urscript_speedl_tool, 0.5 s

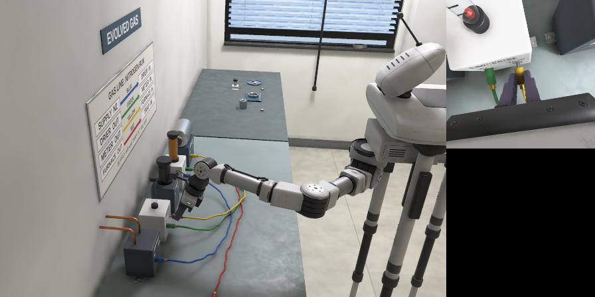R -140 899 1214, -45 89 4, 9 0 100, 14. Base. Camera 1812, 1 46 89, 100 -2 0

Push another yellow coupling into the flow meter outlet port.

speedl(in_tool([0.021, -0.001, 0.012, 0.00, 0.01, 0.00]), a=5)
rq_move(255)
set_base([-0.001, 0.000, 0.000])
